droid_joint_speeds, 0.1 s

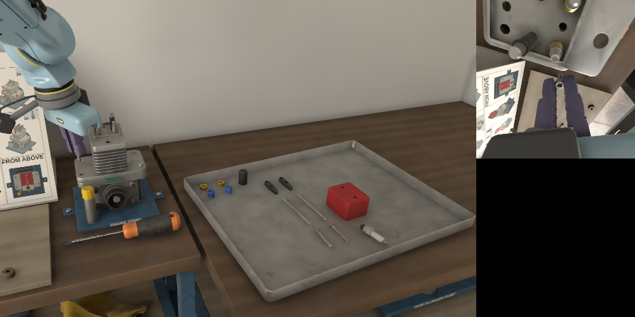R joints -5 27 -25 105 -5 51 23, 543 -135 148, 8 -12 -99, -86 -52 0, 9. Torso joints 478. Base. Camera -201 -146 507, 81 -33 -48, -36 -93 3

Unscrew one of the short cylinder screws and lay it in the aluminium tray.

[0.29, -0.31, 0.09, -0.27, -0.28, 0.79, -0.75, 1.00, -0.001, 0.000, 0.000, 0.00]
